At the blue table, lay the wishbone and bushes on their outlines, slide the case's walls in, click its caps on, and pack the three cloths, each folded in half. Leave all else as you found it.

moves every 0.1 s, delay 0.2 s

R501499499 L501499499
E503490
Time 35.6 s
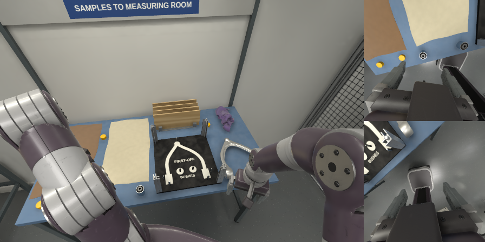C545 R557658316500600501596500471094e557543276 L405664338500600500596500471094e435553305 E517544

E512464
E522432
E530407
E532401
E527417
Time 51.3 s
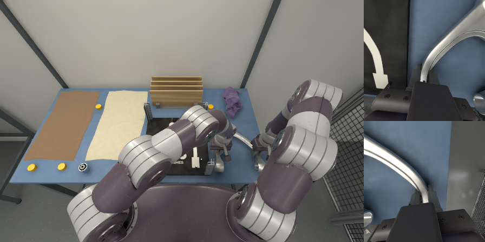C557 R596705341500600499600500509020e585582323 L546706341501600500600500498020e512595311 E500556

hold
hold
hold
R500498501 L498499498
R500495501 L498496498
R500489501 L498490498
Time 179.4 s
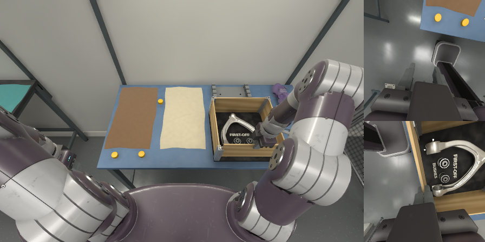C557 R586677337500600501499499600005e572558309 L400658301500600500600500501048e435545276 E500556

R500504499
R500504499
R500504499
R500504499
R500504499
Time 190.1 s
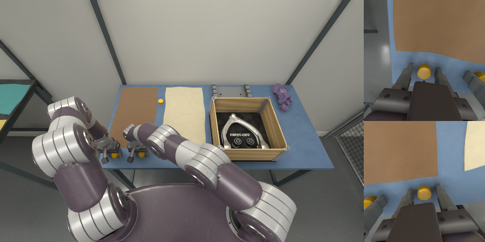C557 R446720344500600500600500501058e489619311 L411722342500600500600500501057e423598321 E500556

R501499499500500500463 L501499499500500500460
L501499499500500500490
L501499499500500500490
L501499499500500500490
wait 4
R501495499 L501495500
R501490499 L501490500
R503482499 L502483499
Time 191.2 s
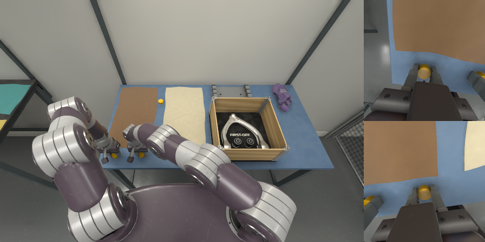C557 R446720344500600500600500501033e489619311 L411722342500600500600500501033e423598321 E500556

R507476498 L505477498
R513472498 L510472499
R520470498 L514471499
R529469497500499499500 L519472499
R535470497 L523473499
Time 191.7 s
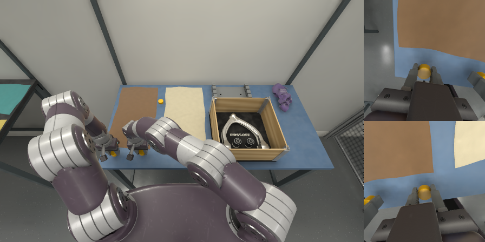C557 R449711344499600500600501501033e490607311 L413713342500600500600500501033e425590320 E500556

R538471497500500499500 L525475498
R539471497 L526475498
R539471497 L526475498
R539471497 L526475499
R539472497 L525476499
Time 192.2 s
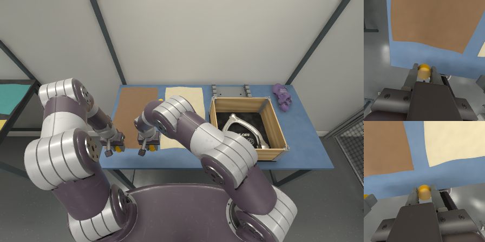C557 R466696343499600501600501501033e498585312 L424699342499600500600501501033e434576317 E500556

R540473497 L526476498
R541475496 L528477498
R542478496 L530479498
R543482497 L532482497
R545486497 L534485497
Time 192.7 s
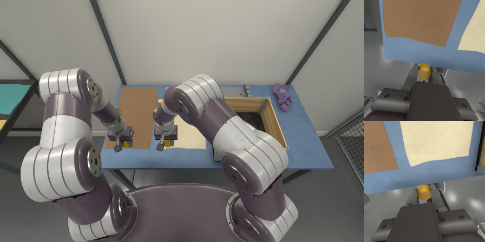C557 R486682342500600501600500501033e512568311 L438686342500600500600500501033e444565313 E500556

R546488497 L535486497
R547489496 L536486498
R547489497 L536487497
R547489497 L537487497
R546490496 L536488497
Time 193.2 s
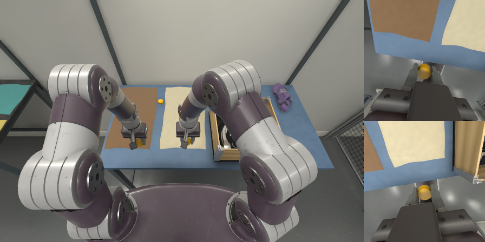C557 R509674341500600501600500501033e526558309 L455678341500600500600500501033e455559308 E500556

R547491496500500500500 L536489497
R547493497 L537491497
R547495497 L537493498
R547497498 L537496498
R547499498 L537498498
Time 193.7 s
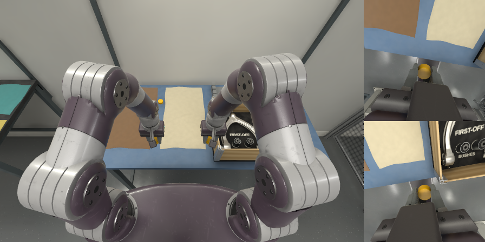C557 R534670340499600501600501501033e541552306 L474672340500600500600500501033e465555305 E500556

R547500498 L536499498
R547500497 L536500498501500500500
R547500497 L537499498
R547500498 L538499498
R547500498 L537500498
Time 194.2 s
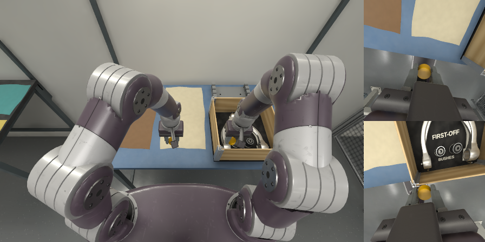C557 R558669340499600501600501501033e555551306 L493671339499600500600501501033e475556303 E500556

R547500498 L537500498
R548500498 L537500498
R548500498 L537500498
R547500498 L536499498
R547500498 L536499497
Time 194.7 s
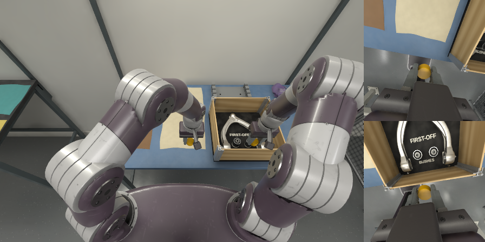C557 R583670339499600501600501501033e568553305 L513671338499600500600501501033e486560303 E500556

R546500498 L535499498
R547500498 L535500498
R545501498 L534500498
R541502498 L531501498
R533504498 L525504498
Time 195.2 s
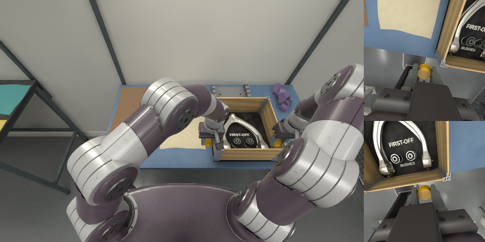C557 R608670338499600500600501501033e582558304 L532671337499600500600501501033e496565303 E500556

R524507498 L518506498
R515509499 L511509498
R508511499 L506511499
R504511499 L503511499
R503509499 L502509499
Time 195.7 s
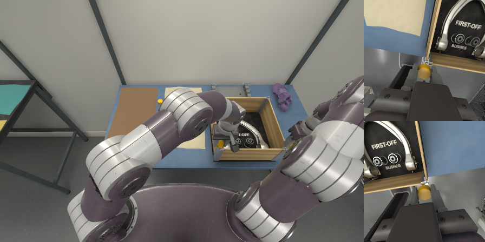C557 R624673338500600500600500501033e591564305 L544674337499600500600501501033e503572303 E500556

R502506499 L501506499
R501503499 L501503499
L500501499
hold
hold
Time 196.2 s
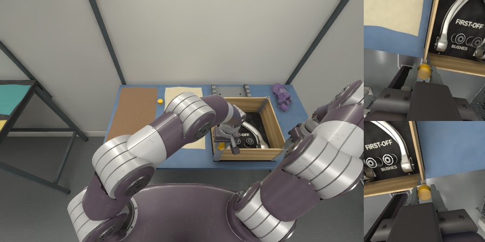C557 R626678338500600500600500501033e593568306 L546679337500600500600500501033e505575304 E500556

hold
hold
R498499499 L498499499
R497499499 L497499499
L497499499
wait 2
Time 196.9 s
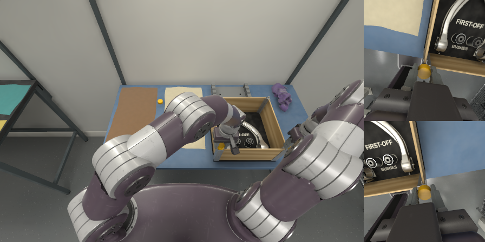C557 R625678338500600500600500501033e593568306 L545679337500600500600500501033e505575304 E500556

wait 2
L499501499
L499502499
L499503499
L499504499
L499504498
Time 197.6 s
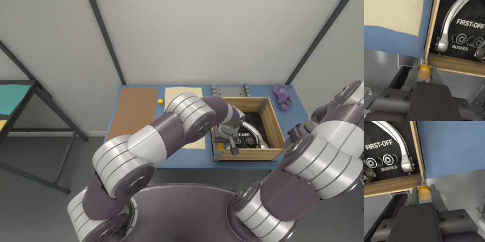C557 R625678338500600500600500501033e593568306 L545680337500600500600500501033e505576304 E500556

L499503498
L499503499
L499503499
L499503499
L498504499
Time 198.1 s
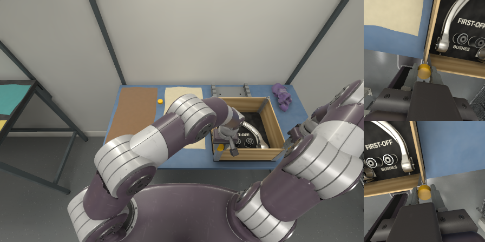C557 R625678338500600500600500501033e593568306 L545682336500600500600500501033e506577304 E500556

L498503499
L498502499
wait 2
L498503499
L498505499
L498508499
L498511499
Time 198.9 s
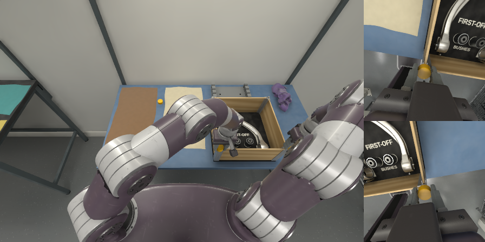C557 R625678338500600500600500501033e593568306 L545684337500600500600500501033e506578305 E500556

L498511499
L498512499
L498513499
hold
L498514499
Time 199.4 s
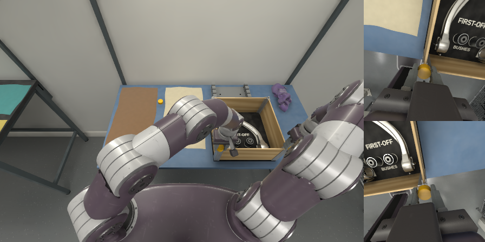C556 R626678338500600500600500501033e594568307 L546684337500600500600500501033e507579306 E500556

hold
L498513499
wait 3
L499506500
L498510499
L498511499
hold
hold
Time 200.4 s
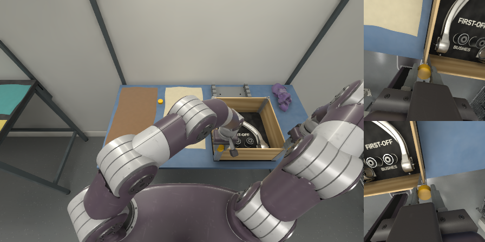C556 R626678338500600500600500501033e594568307 L546684337500600500600500501033e507579305 E500556

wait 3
R499501501
R499503501
R500504501
R500504501
R500504501
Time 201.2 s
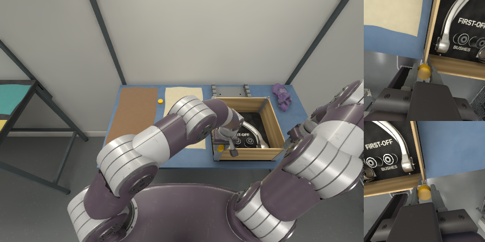C556 R626679338500600500600500501033e594568307 L546684337500600500600500501033e507579306 E500556

R499505501
R499505501
R499504500
R499504500
R499505500
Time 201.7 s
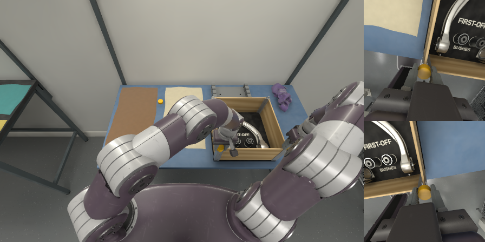C556 R626681339500600500600500501033e594570308 L546684337500600500600500501033e507579306 E500556

R499504500
R499502500
R499500500 L500500500500500500500
hold
hold
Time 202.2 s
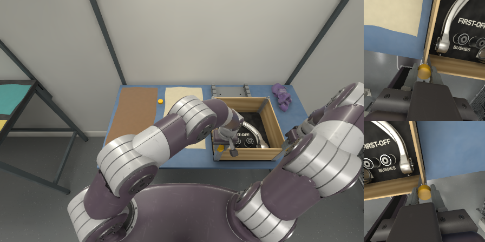C556 R626683339501600500600499501033e595571309 L546684337500600500600500501033e507579306 E500556

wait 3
R499501499
R499504499
R499507499
R499509499
R499510499
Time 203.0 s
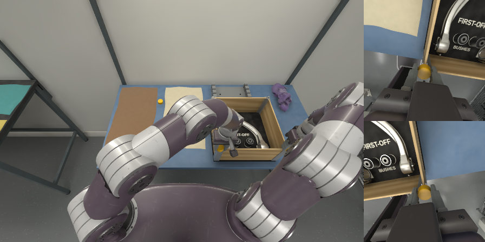C557 R626683338501600500600499501033e595571308 L546684337500600500600500501033e507579305 E500556

R499512499
hold
R499513499
R499513499500500501500
hold
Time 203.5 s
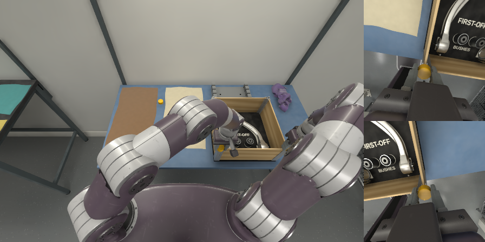C556 R626683339501600500600499501033e596572309 L547684337501600501600499501033e508579306 E500556

hold
R499514499
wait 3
R499511499 L500499500
R499508499
R499506499 L499498500
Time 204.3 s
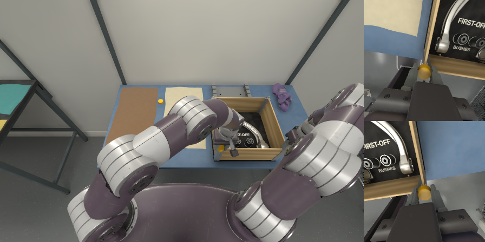C556 R626683339500600501600500501033e596572309 L547684337501600501600499501033e508579306 E500556

R499504499
hold
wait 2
R499502499
R499500499
R499498499
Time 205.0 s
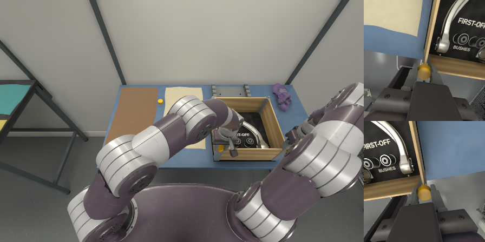C557 R626683338500600501600500501033e595571308 L546684337500600500600500501033e507579305 E500556

R499497499
R499496499
hold
hold
R499498499500500500500 L499499499
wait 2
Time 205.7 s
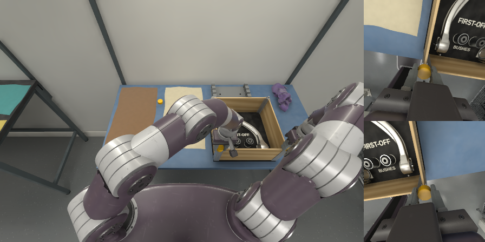C557 R625683338501600500600499502033e594571307 L545684336500600500600500501033e506578304 E500556

hold
R499499499
hold
hold
hold
R499499499500500500523 L499499499500500500523
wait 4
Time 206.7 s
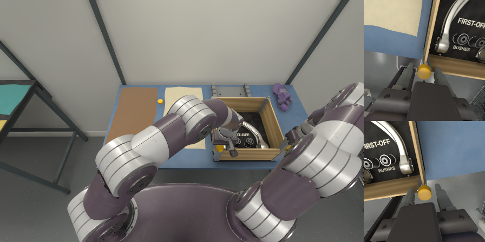C557 R625683338501600500600499502056e594571308 L546684336501600500600499501056e506578305 E500556

hold
R499494499 L499496500
R499490499500500501500 L499491500
R499484499 L499485500
R499480499 L498480500
R497477501 L494478501
R495479503500499500500 L488480502
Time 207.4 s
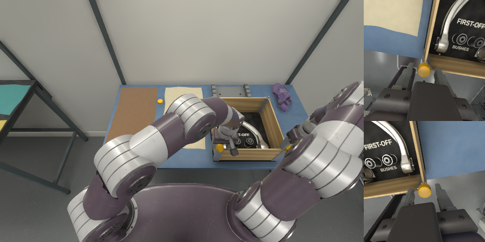C557 R625680338500600500600500502056e593569306 L546681337500600500600500501056e505576304 E500556

R493483506500497500500 L480485506
R491488509500495500500 L472490510
R489494512500494500500 L463496513500500501500
R488498513500493500500 L458499514
R487499514500492501500 L455501515
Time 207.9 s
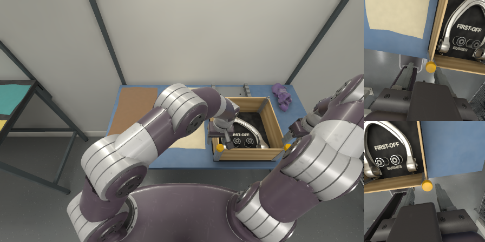C557 R623670341500600500600500505056e589563306 L538672340501600500600499501056e499569304 E500556

R486499514500492500500 L455502515
R486499514500493500500 L456502514
R487499514500493500500 L455502515
R487499514501492500500 L455502516
R486499514501492500500 L455502515
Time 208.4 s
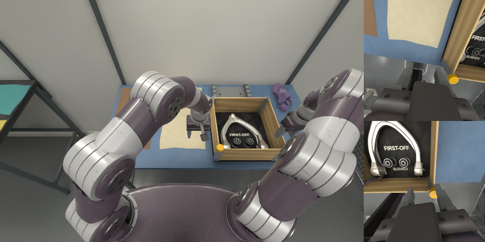C557 R616670348500600500598501519056e586564310 L516673348500600500600500501056e488565309 E500556

R486499514500492500500 L455502515500500500500
R487499514500492500500 L455502515
R487499515501493500500 L455501516
R486499514501493500500 L456501516500500501500
R487499514500492500500 L456502515
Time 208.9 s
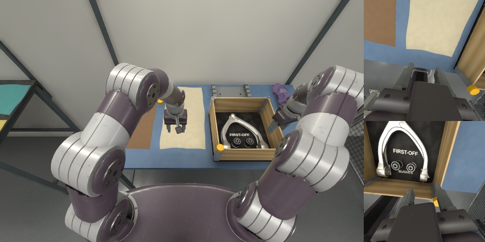C557 R610670356500600500594500533056e582565314 L493675356501600500600499501056e475564314 E500556

R487499514500492500500 L455502515
R486499514500493500500 L456502515
R487499514501493500500 L456502516
R487499514501492500500 L455502516
R487499514500492501500 L455502516
